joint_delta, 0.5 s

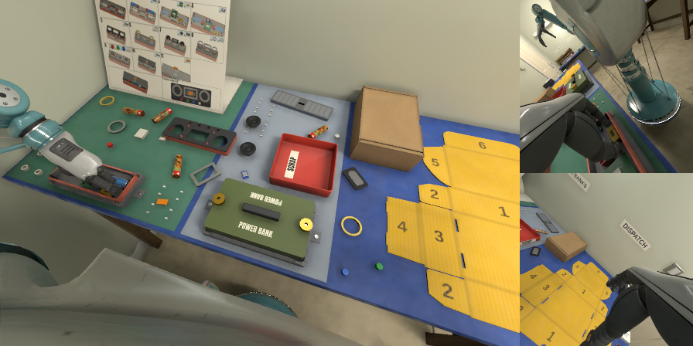R joints -8 75 76 125 95 -112 22, 315 -453 313, 0 0 -100, 100 0 0, 96, tips 15 -12 123, 21 106 124, 4 106 125. L joints 77 102 -92 107 128 -71 -102, 278 441 28, -4 -1 -100, 5 100 -1, 19, tips 15 -25 125, 15 -73 126, 7 -44 66. Torso joints 251. Base. Head 18 57. Camera 158 22 470, 52 17 -84, 31 -95 0

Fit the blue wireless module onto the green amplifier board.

L515526546523505451535502t500502500i500502500m500500506
